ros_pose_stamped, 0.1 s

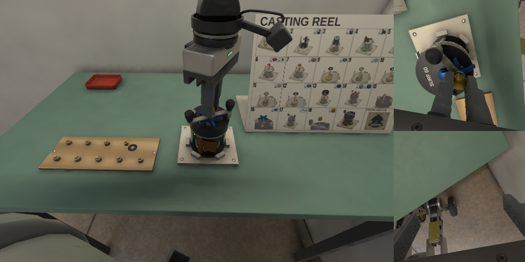R 400 -357 1075, 0 0 -100, 0 -100 0, 110. L 371 103 1003, 0 0 -100, -99 13 0, 16. Base. Head 22 45. Camera 116 30 1203, 65 26 -71, 37 -93 0
right_pose: {position: {x: 0.4004, y: -0.3567, z: 1.0750}, orientation: {x: 1.000, y: 0.000, z: 0.000, w: 0.000}}
right_gripper: {position: 0.1100}
left_pose: {position: {x: 0.3710, y: 0.1028, z: 1.0034}, orientation: {x: 0.661, y: -0.750, z: 0.000, w: 0.000}}
left_gripper: {position: 0.0160}
base: {forward: 0.0000, left: 0.0000, turn_left: 0.000}
head: {pan: 0.379, tilt: 0.790}

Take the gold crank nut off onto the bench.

right_pose: {position: {x: 0.4001, y: -0.3568, z: 1.0751}, orientation: {x: 1.000, y: 0.000, z: 0.000, w: 0.000}}
left_pose: {position: {x: 0.3701, y: 0.1015, z: 1.0076}, orientation: {x: 0.659, y: -0.752, z: 0.000, w: 0.001}}
left_gripper: {position: 0.0000}
base: {forward: -0.0002, left: 0.0000, turn_left: 0.000}
